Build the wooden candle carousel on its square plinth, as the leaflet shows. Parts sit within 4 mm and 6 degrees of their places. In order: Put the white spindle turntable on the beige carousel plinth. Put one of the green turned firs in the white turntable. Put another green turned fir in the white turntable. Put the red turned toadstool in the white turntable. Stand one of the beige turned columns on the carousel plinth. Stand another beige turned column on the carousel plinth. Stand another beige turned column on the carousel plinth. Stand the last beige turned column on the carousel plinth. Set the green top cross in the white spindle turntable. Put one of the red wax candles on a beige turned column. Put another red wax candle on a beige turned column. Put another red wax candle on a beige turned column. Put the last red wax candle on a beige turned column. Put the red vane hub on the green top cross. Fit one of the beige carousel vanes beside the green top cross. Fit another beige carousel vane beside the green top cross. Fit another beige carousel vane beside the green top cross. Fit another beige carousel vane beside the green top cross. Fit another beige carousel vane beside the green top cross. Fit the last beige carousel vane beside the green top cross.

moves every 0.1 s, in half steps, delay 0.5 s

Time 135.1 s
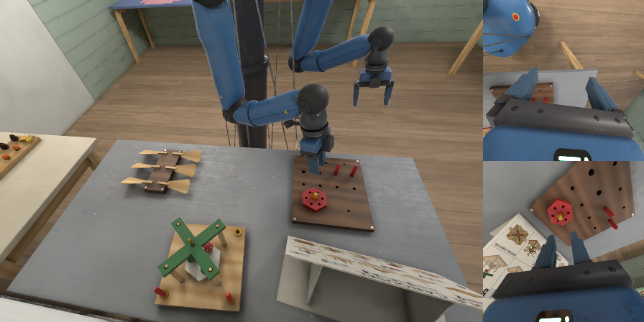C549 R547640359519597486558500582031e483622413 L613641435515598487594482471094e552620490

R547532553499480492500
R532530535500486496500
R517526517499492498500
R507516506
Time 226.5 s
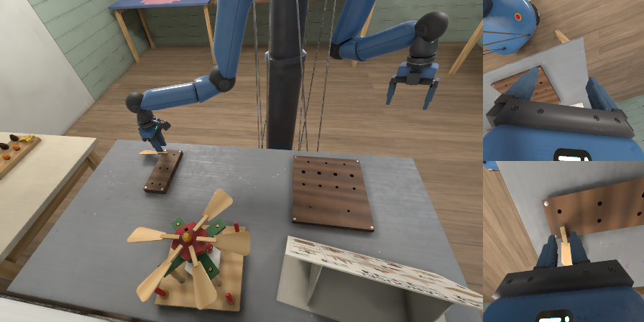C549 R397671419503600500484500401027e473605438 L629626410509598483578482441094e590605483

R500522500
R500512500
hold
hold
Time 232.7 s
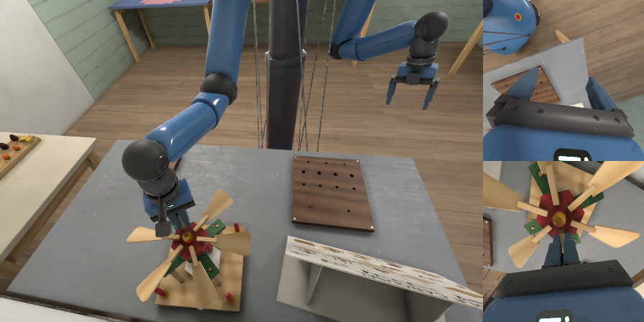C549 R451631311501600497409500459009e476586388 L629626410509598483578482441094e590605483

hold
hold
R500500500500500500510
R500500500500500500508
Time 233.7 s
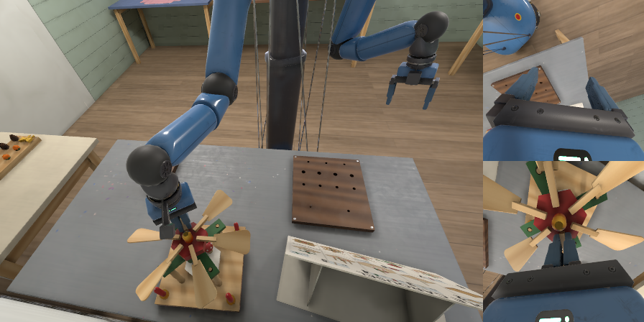C549 R451635311501600496410499457009e476587389 L629626410509598483578482441094e590605483

R500484500
R501470504
R508458523494500502500
R515454546489500504500
R523452568485500506500
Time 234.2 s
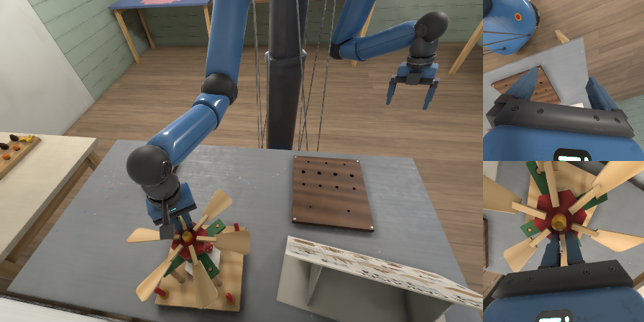C549 R451635311501600496410499457017e476587389 L629626410509598483578482441094e590605483

R528450581481502505540
R530450587475502507540
R530450587472500510540
R531454589474500510540
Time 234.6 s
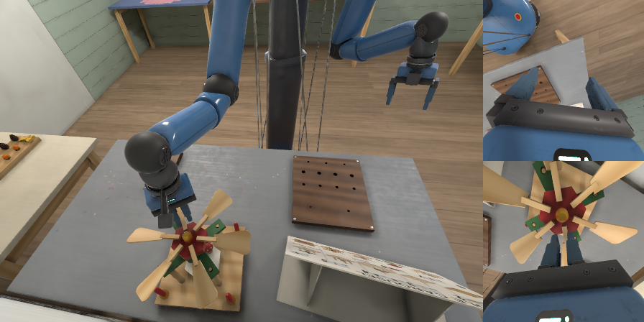C549 R453627316499600492410496457017e478591394 L629626409509598483578482441094e590605483

R534462592479500508540
R533472596485500506540
R533482596491500503537
R531498589
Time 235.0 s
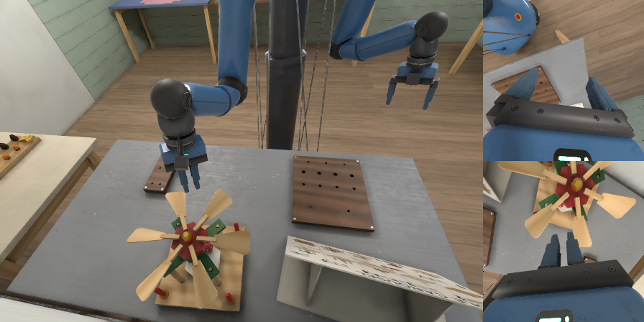C549 R458617332494597476410485460020e482600408 L629626410509598483578482441094e590605483

R526510576502500499500
R520516554506500498500
R513518536508500497500
R506512517
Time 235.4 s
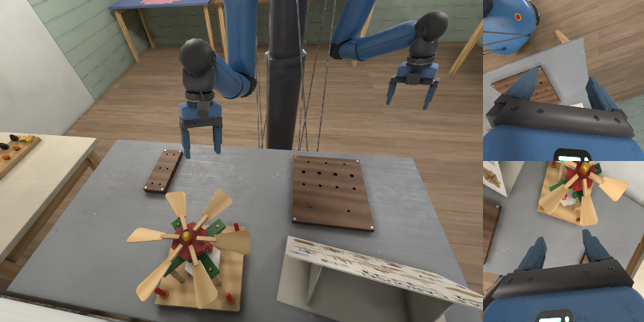C549 R465609352489592461411474463078e490606430 L629626410509598483578482441094e590605483

hold
hold
R500500500
hold
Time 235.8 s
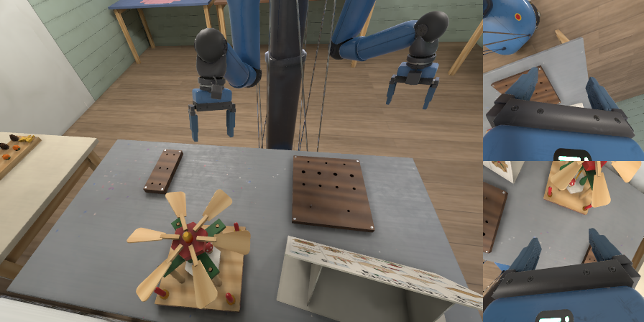C549 R470611367489592462411475463094e496607447 L629626410509598483578482441094e590605483

hold
hold
hold
hold
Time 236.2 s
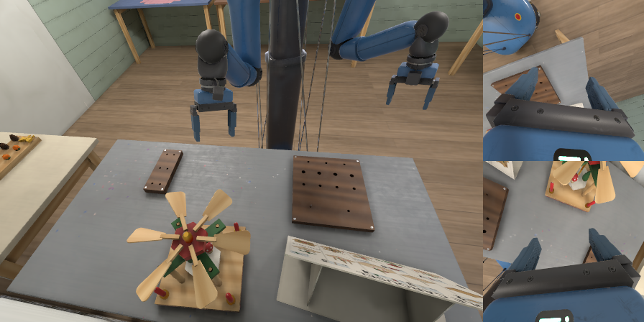C549 R470612368490593464411476462094e497607449 L629626410509598483578482441094e590605483

hold
hold
hold
hold
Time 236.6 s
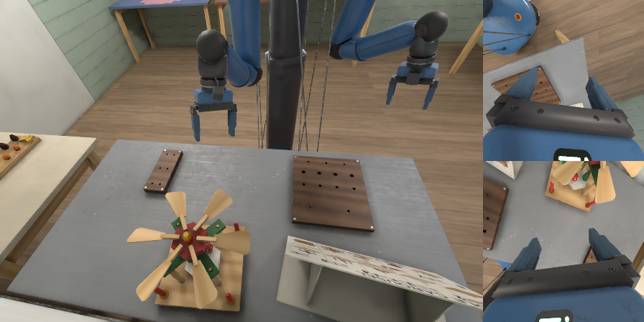C549 R470612368490593464411476462094e497607449 L629626410509598483578482441094e590605483

hold
hold
hold
hold
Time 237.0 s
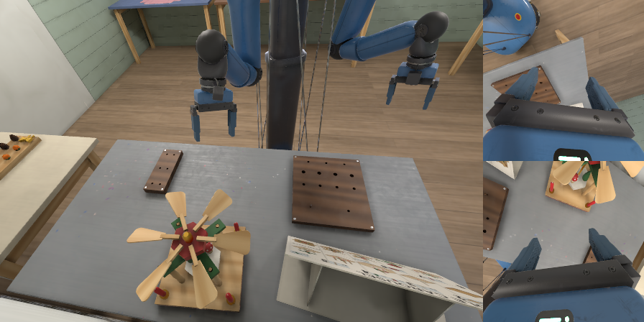C549 R470612368490593464411476462094e497607449 L629626410509598483578482441094e590605483

done
